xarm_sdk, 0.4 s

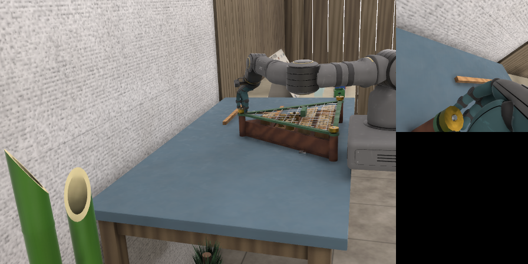R 559 -221 105, 1 0 -100, 60 -80 1, 17, tips 12 24 104, 21 61 106, 4 47 102. Base. Camera 162 1293 491, 35 -89 -28, -94 -34 -8
arm.set_servo_cartesian([558.5, -221.1, 104.7, 179.5, -0.3, 37.1])
arm.set_gripper_position(182)
arm.move_thumb(12.0, 24.0, 103.9)
arm.move_index(21.3, 60.8, 106.0)
arm.move_middle(4.1, 47.0, 102.4)
base.move(0.0, 0.0, 0.0)

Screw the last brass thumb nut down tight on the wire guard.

arm.set_servo_cartesian([554.3, -222.0, 125.4, 179.7, -0.2, 37.5])
arm.set_gripper_position(179)
arm.move_thumb(12.1, 24.0, 103.8)
arm.move_index(21.1, 59.9, 105.6)
arm.move_middle(4.2, 46.8, 101.5)
base.move(0.1, 0.1, 0.0)
